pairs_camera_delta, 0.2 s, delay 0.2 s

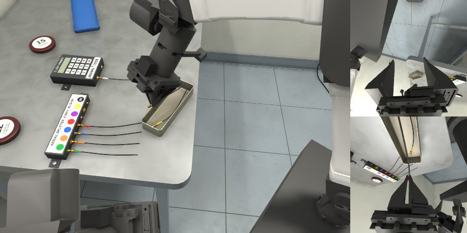R -46 -34 595, -45 74 50, 63 66 -40, 4. L -52 221 383, 35 19 92, -93 16 32, 75. Camera 559, 1 -60 -80

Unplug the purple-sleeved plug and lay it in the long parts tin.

R: position x=+1 y=+10 z=+14 rotation rx=+0.3 ry=-0.4 rz=-0.1 grip=-4 | L: position x=+0 y=+0 z=+0
